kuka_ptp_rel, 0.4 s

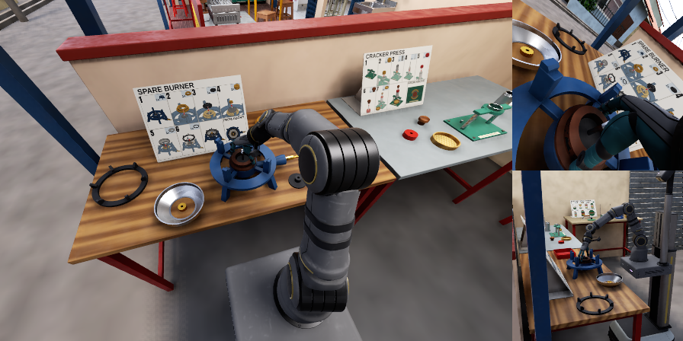R joints 16 17 13 106 39 37 -73, 516 50 925, 0 0 -100, 75 66 0, 81, tips 12 -10 103, 18 89 104, 3 90 105. Torso joints 489. Base. Camera 14 138 1456, 62 -17 -77, -27 -96 0

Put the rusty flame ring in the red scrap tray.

GRIP(77.0)
SET_thumb({thumb_x -0.1, thumb_y 7.1, thumb_z 0.7})
SET_index({index_x -0.9, index_y -6.5, index_z 0.7})
SET_middle({middle_x 0.9, middle_y -4.2, middle_z 0.0})
